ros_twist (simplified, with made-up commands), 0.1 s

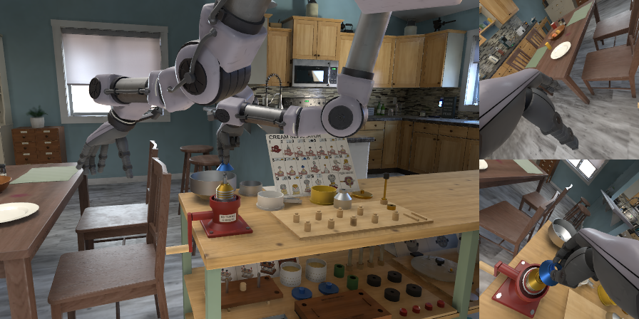R 499 -359 1036, 0 0 -100, 70 -71 0, 13, tips 15 33 124, 22 60 126, 5 61 125, -12 43 56, -28 40 51. L 641 -27 1046, 0 0 -100, -100 0 0, 96, tips 15 12 123, 26 -105 124, 5 -106 125, -16 -106 122, -40 -102 103. Base. Camera -34 564 1241, 45 -87 -19, -89 -46 0

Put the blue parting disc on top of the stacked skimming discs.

right_twist: {linear: {x: -0.008, y: 0.009, z: -0.021}, angular: {x: 0.06, y: -0.16, z: 0.01}}
right_gripper: {position: 0.000}
right_thumb: {thumb_x: 0.000, thumb_y: 0.000, thumb_z: 0.000}
right_index: {index_x: 0.000, index_y: 0.000, index_z: 0.000}
right_middle: {middle_x: 0.000, middle_y: 0.000, middle_z: 0.000}
right_ring: {ring_x: 0.000, ring_y: 0.000, ring_z: 0.000}
right_little: {little_x: 0.000, little_y: 0.000, little_z: 0.000}
left_twist: {linear: {x: 0.000, y: 0.000, z: 0.000}, angular: {x: 0.00, y: 0.00, z: 0.00}}
left_gripper: {position: 0.096}
left_thumb: {thumb_x: 0.000, thumb_y: 0.000, thumb_z: 0.000}
left_index: {index_x: 0.000, index_y: 0.000, index_z: 0.000}
left_middle: {middle_x: 0.000, middle_y: 0.000, middle_z: 0.000}
left_ring: {ring_x: 0.000, ring_y: 0.000, ring_z: 0.000}
left_little: {little_x: 0.000, little_y: 0.000, little_z: 0.000}
cmd_vel: {linear: {x: 0.000, y: 0.000}, angular: {z: 0.00}}
